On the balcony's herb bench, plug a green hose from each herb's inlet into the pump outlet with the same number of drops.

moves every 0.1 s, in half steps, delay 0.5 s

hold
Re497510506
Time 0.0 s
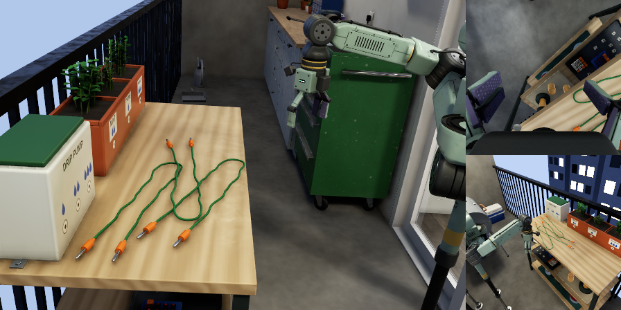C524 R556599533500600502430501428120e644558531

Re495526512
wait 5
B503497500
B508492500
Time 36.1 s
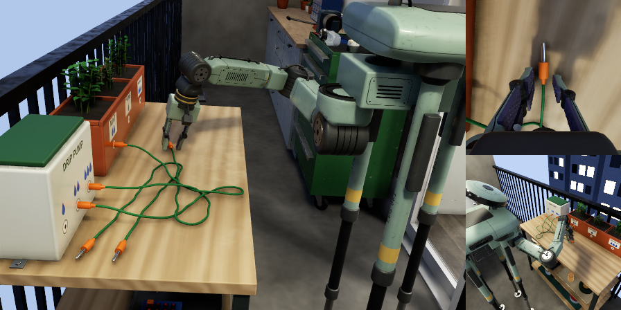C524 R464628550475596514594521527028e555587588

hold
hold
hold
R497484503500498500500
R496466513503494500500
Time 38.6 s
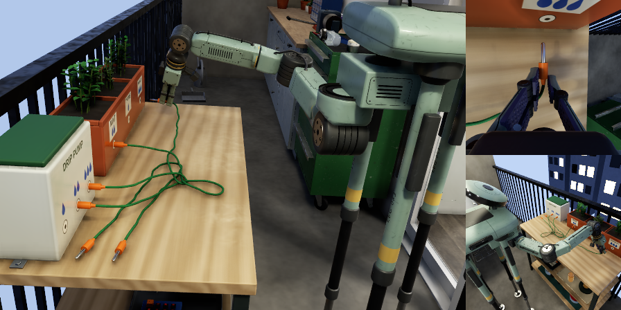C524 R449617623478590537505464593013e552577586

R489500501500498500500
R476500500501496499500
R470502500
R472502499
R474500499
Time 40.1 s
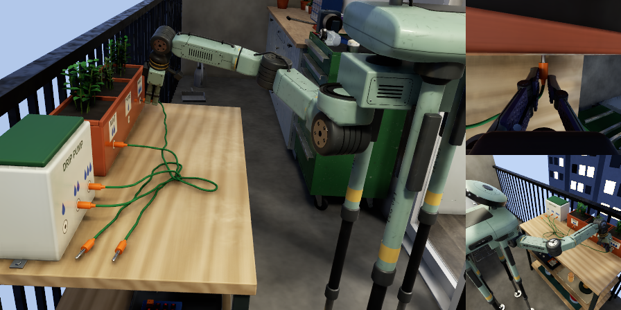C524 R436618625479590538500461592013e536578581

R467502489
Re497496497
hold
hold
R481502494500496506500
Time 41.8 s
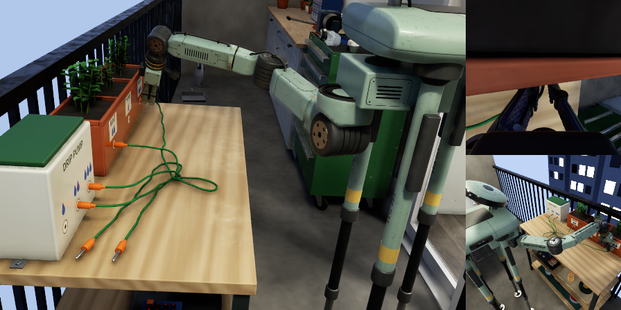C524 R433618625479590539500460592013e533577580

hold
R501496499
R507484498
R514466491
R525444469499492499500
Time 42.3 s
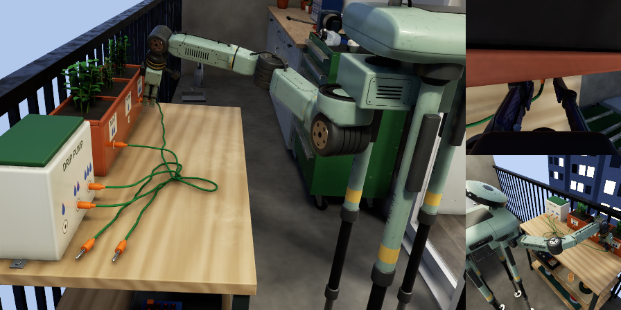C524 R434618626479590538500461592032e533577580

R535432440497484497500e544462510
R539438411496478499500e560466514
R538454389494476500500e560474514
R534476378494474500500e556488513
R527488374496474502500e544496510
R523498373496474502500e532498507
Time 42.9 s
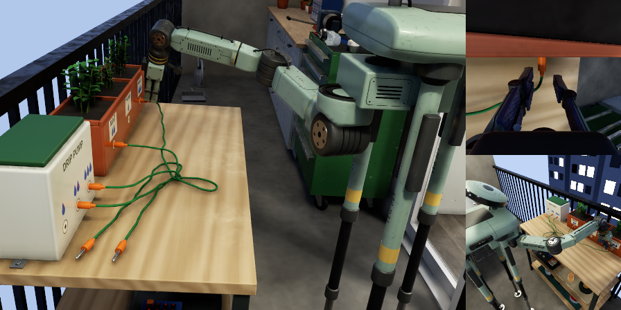C524 R437612623479590537498461592032e536574580

R520500367495474503500e524502506
R515502366497474503500e511502502
R511502368497474503500e496500499
R506502368496474502500e484498497
R503502365496474502500e474494493
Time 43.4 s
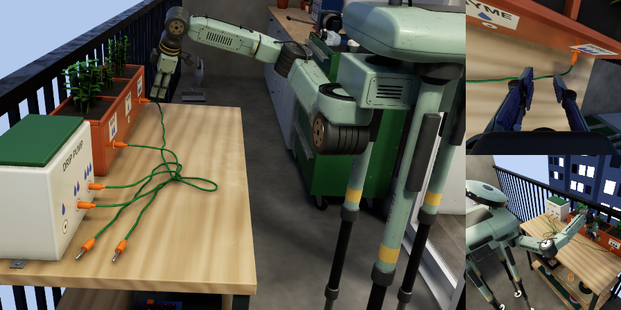C524 R446601596471591530479463591032e551569584

R498502367496474502500e461496489
R496500367497476500500e453496487
R494500371496476499500e444494482
R492500372496476499500e442488478
R489500369496476499500e432490471
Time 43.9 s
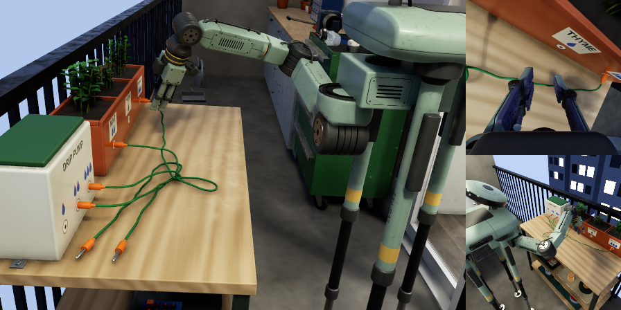C524 R450601562463590521460464584032e553568584

R487500370496476499500e427490464
R486502366496476499500e421490456
R484502371496476496500e421488451
R483500372495476493500e418494445
R483502369495476493500e416494435
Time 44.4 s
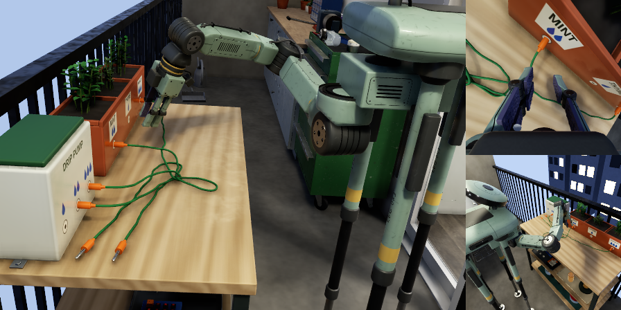C524 R449601528459590510443465574032e541566580

R483506375497476492500e420498431
R485506373497476489500e421498421
R483510375496476486500e423502415
R485514373496476483500e425506406
R486518375498474482500e429516402
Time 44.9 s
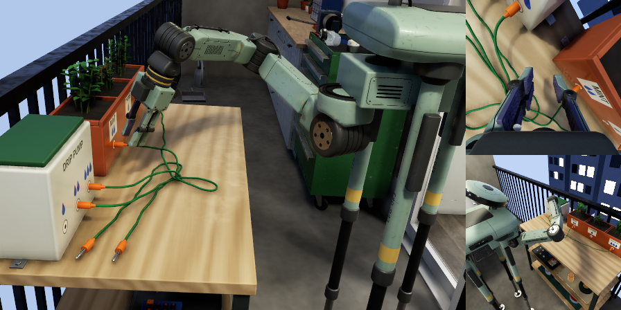C524 R445601494461592499427469561032e520563568

R487524373496474483500e433524397
R488530385495476488500e447528409
R493534397494478492500e459526420
R497530428496486496500e476522449
R499522456497494500500e487514470
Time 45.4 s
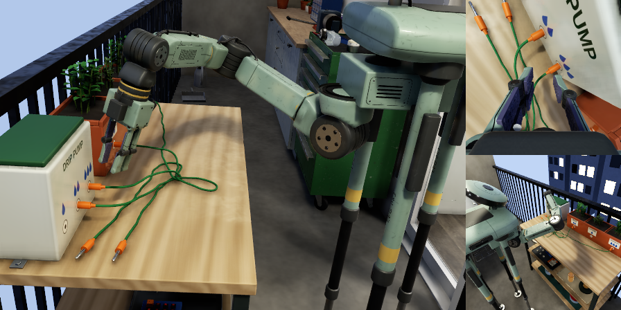C524 R441604462473596490413480545032e500563546

R498510482
hold
hold
hold
R500516500500498500500
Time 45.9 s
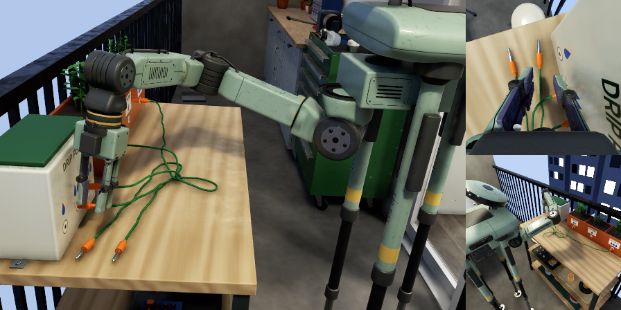C524 R439611434487598483404492527032e487569524

R500534500500496500500
R500548500500494500500
R499548501
R499548501e498520509
R499544501500498500500e499514507
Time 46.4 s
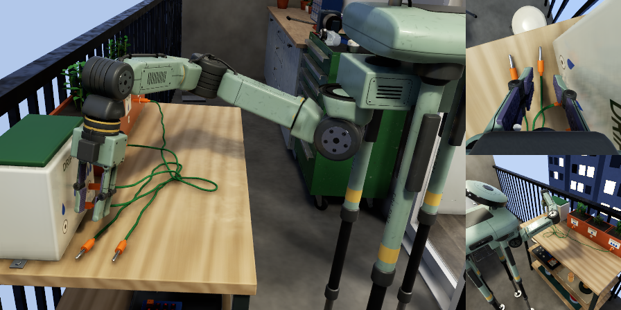C524 R439612432486597482404491527032e486569522

R501534501
R500522500499500499468
R500512500
hold
hold
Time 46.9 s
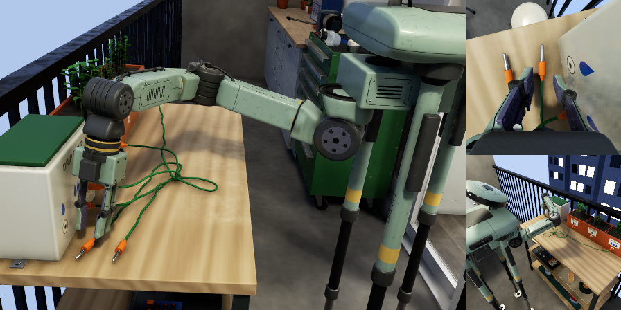C524 R439623432486597482403491524032e485575524

hold
hold
hold
hold
hold
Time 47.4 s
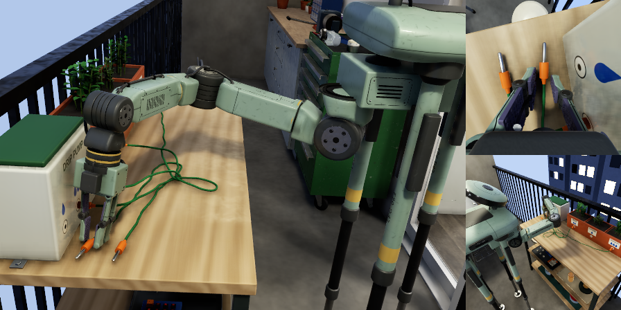C524 R439628432487597481403492523020e485578524

hold
R503486500
R509466502501502501500
R522434509502512504500
R532410518502522507500e521440519
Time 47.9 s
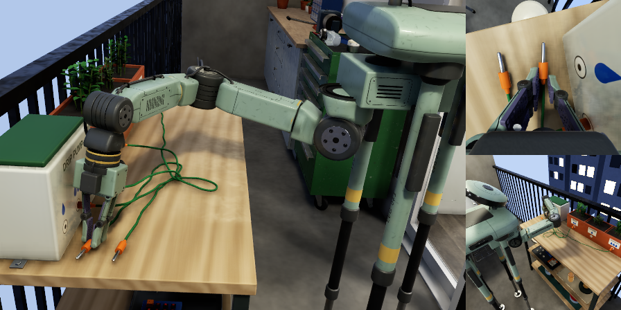C524 R439628432487597481403492523013e485578524

R542402537499526513500e535430542
R544412558498528517500e546436563
R541434583497528516500e554458583
R534456603496528513500e549500592
R525476616496528513500e552522598
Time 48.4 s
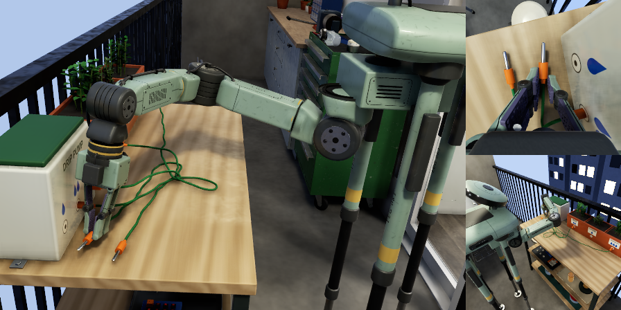C524 R441622432485597482404490526013e486574525

R517486622498528511500e560518594
R510492624499528507500e569510588
R507496624499528504500e572510581
R504500622500526503500e572514573
R502502620501526501500e571514564
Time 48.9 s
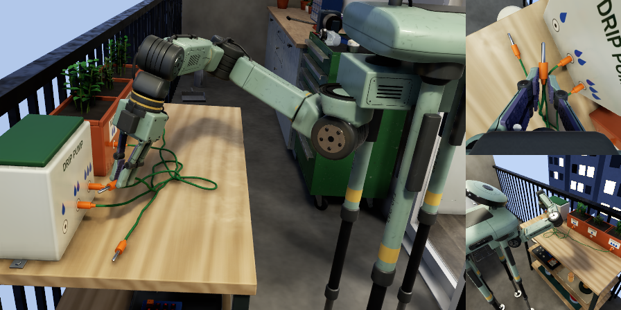C524 R451602449468594486415479549013e497562542

R501502622503526500500e571512556
R502506623503528500500e571512550
R501508625503530500500e576502544
R501508625504530498500e574496537
R501508625504528496500e568502532
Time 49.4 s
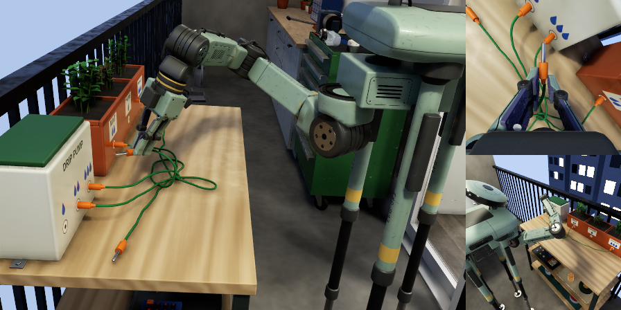C524 R454600481459591493432474568013e515566565

R500510623503528494500e560506526
R498516625503530494500e554506521
R498516622505530494500e543504515
R498520619507530493500e533504511
R497522618505532491500e523502507
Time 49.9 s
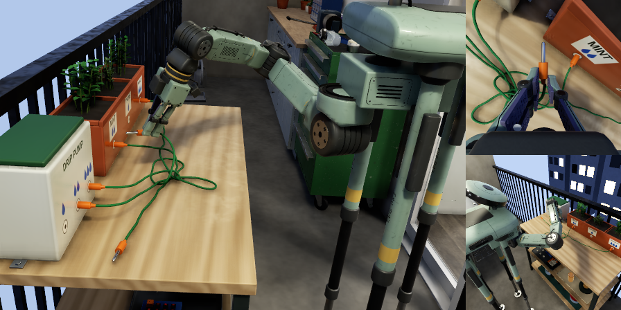C524 R454601513459591505451473583013e534569578

R492528617505532491500e513502504
R485534616507532493500e500504500
R474542603507530495500e490508499
R468544584507526498500
R471540557507516501500
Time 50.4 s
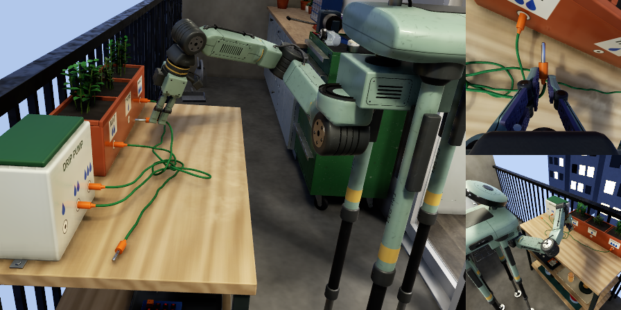C524 R454605545467593517472473592013e547570583

R476528530
R488512511501502501500
hold
R499500499
hold
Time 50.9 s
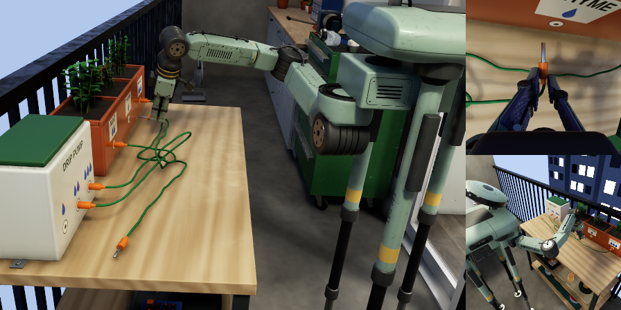C524 R449614572479594528496470595013e546572583

hold
hold
R487500499
R474500499
R472500499
R476500500501500501500
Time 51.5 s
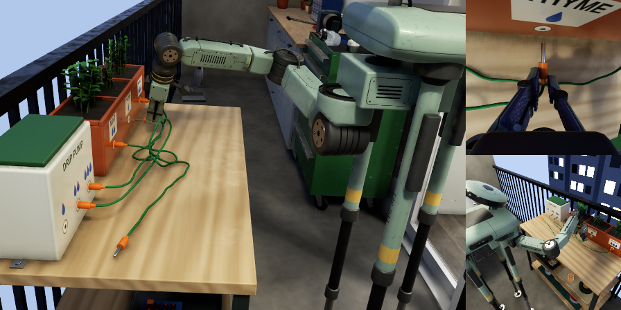C524 R446618576479593531500469595013e544574583

R476500500
R474500499
R474502499500498503500e483496492
R473500497500498506500
R473502497
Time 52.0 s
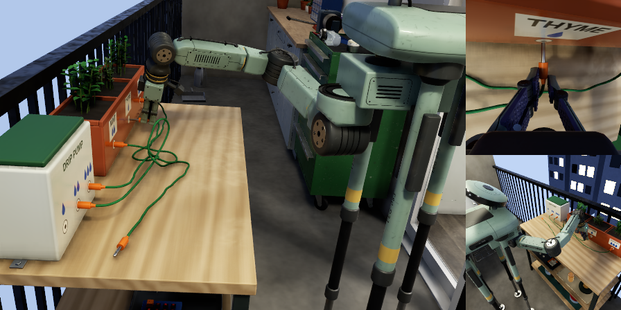C524 R441618576479593530500469595013e541575582

R473500497500496506500
R469502496500496508500
R463502496
R460502497
R460502497499496510500
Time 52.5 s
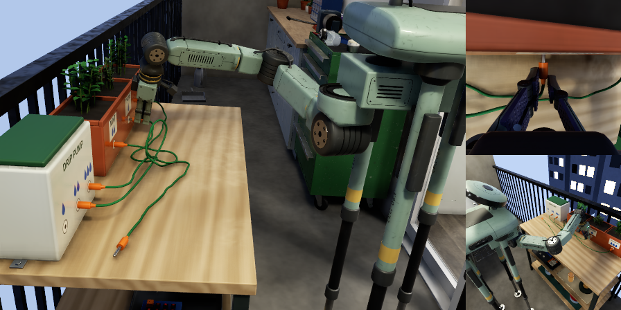C524 R437618576479593531500468595013e536574580

R466502496
R469504496
hold
hold
hold
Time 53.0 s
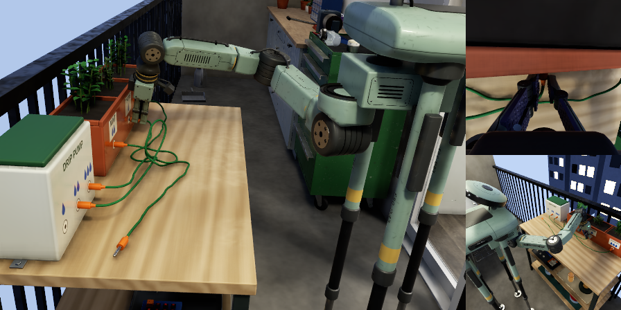C524 R435618575480593531500468595013e533575579

hold
hold
R483502498500498506500
R494500500500498503500
R500500500500498500500
R503500500500500500500
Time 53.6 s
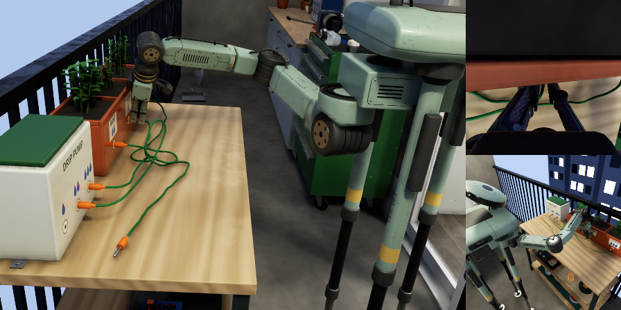C524 R434618575479593531500469595013e532575579

R503500500
hold
hold
R503500500499500499519
hold
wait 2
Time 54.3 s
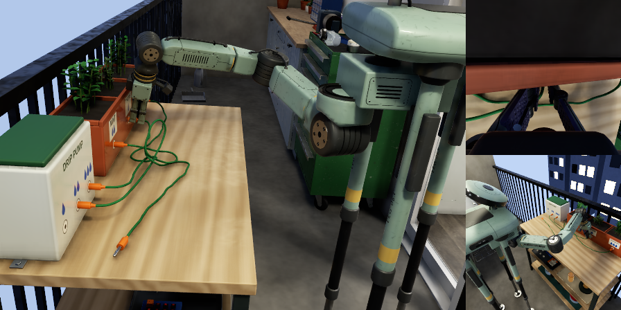C524 R433618575479593531499468595013e533575579

hold
hold
R506492500
R514476496
R530456484500496500500e526474504
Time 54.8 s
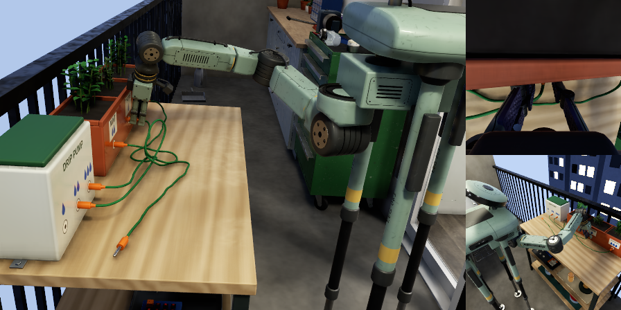C524 R434618576480593530499469595032e533575579

R553442465497486497500e543466509
R570438442496476499500e557472514
R581446425496468502500e569484519
R584460412496466504500e569494519
R584470406496466504500e565502518
R582480402497466506500e553506513
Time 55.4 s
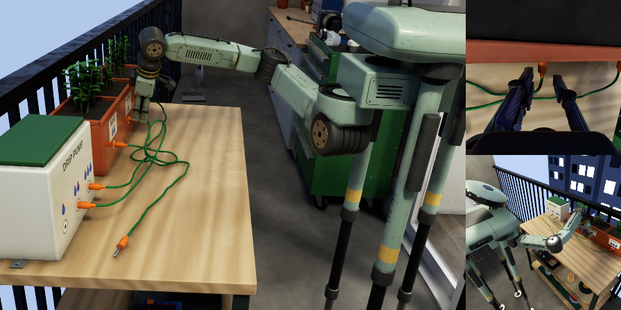C524 R437613574479593530498469595032e535572580

R581486398499468504500e543504509
R579490394499468501500e526502504
R576494388498468496500e507498501
R568496389498468493500e487492496
R561496380497468492500e467484489
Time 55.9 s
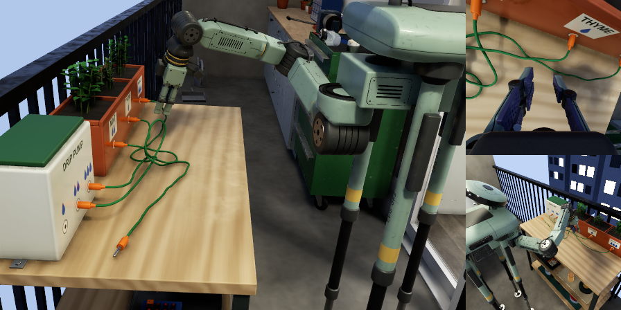C524 R457601555470593521475471592032e552568584

R549496377495468490500e448478483
R536498373494470492500e431474475
R521500371494468492500e416472468
R507502369494468495500e407470457
R490504370494468497500e399474447
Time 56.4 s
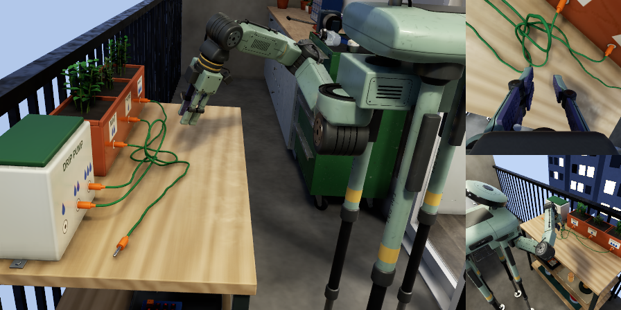C524 R477598528464593512450470581032e557568585

R472506370494468500500
R455508374494468500500e374514430
R445510378496468499500e377524422
R438514383495468493500e391522415
R436516386496468486500e404514409
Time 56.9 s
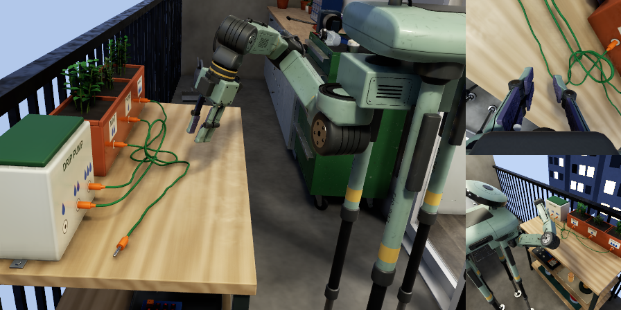C524 R485598496468595500428476566032e539560577

R434524385496466480500
R435532390496466478500
R438538399495468479500
R443542411495470485500e443540411
R454542429495478490500e461534433
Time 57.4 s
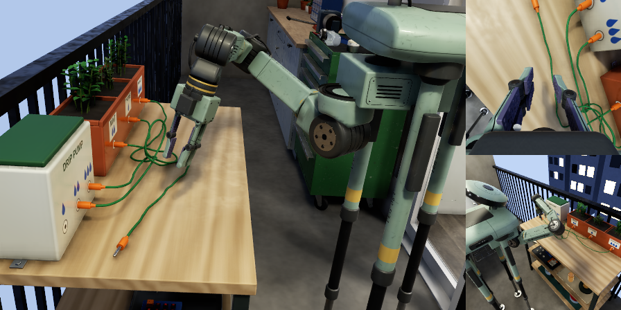C524 R474600465472595489413480544032e511561558

R467536449496486496500e476522455
R482522473e489514479
R491510489
hold
hold
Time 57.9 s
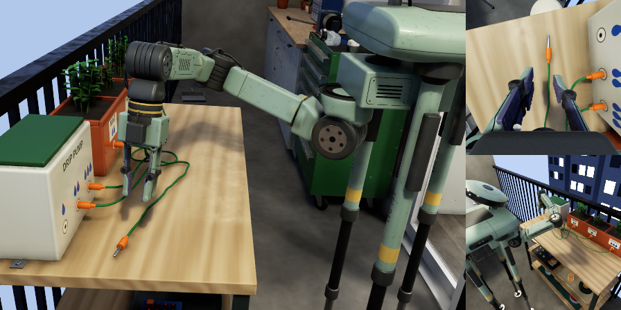C524 R458608439495598481402498518032e490569533

hold
R502512507500502500500
R504526514500506500500
R502540515500506500500
R501546511500506500500
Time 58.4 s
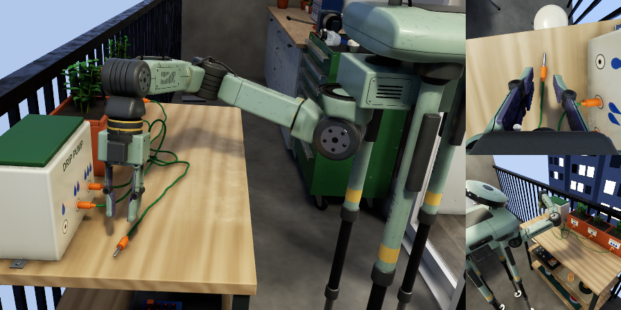C524 R454613432498598479401500512032e487572527

R500550508e502518515
R502548504
R500542503
R500530500500500500468
R500516500
hold
